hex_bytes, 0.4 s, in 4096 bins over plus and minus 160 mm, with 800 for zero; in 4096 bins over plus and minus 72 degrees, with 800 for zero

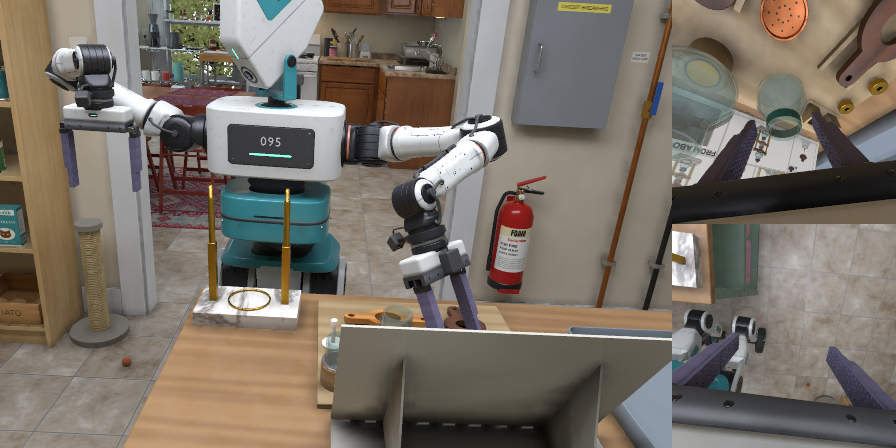R -485 376 1171, 0 100 0, -100 0 6, 128. L 240 515 816, 35 87 -35, 71 0 70, 80. Base. Camera 608, 2 36 93, 100 -5 0

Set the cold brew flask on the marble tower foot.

800800800800800800000800800800800800800B4F800800800
